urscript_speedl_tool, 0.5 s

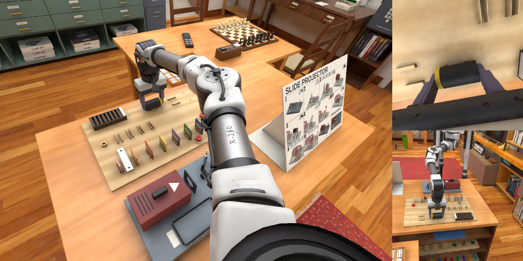R -132 546 624, 0 100 0, -82 0 -58, 70. Base. Camera 578, 7 75 66, 100 -9 0

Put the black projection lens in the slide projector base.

speedl(in_tool([0.046, -0.002, -0.067, 0.00, 0.00, 0.00]), a=5)
rq_move(110)
set_base([0.000, 0.000, 0.000])
